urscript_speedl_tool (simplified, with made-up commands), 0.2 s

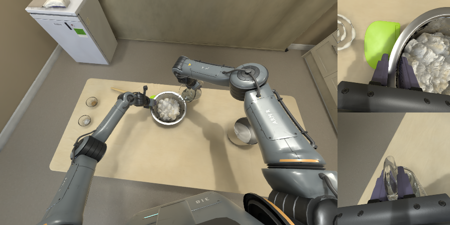R 205 661 456, 55 78 30, 48 0 -88, 18. L -119 776 382, 26 89 36, 95 -16 -28, 24. Base. Camera 1612, 0 93 36, 100 0 0

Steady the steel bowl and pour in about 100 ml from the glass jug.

right: speedl(in_tool([-0.001, -0.002, -0.005, 0.00, 0.03, 0.01]), a=5)
right: rq_move(255)
left: speedl(in_tool([0.000, 0.000, 0.000, 0.00, 0.00, 0.00]), a=5)
left: rq_move(255)
set_base([0.000, 0.000, 0.00])
